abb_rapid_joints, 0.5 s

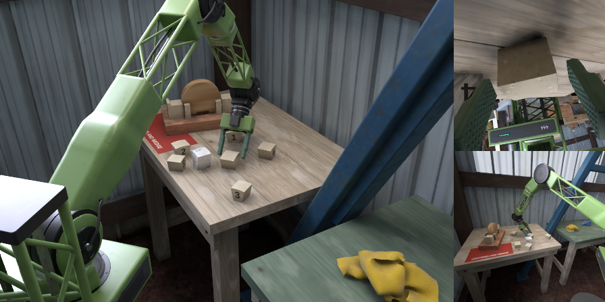R joints 9 55 92 -5 74 -4, 767 -137 39, -67 2 -75, -4 -100 1, 74. Torso joints 642. Base. Camera -512 -571 815, 82 29 -49, 31 -95 -4
MoveAbsJ [9.4,54.9,92.2,-5.0,74.5,-3.6], vmax, fine, tool0;
g_MoveTo 74.4;
Set_torso [641.9];
Set_base [0.0,0.0,0.0];

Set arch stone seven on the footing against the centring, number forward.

MoveAbsJ [9.6,55.3,95.2,-5.0,70.9,-3.8], vmax, fine, tool0;
g_MoveTo 38.6;
Set_base [-0.1,0.1,0.0];
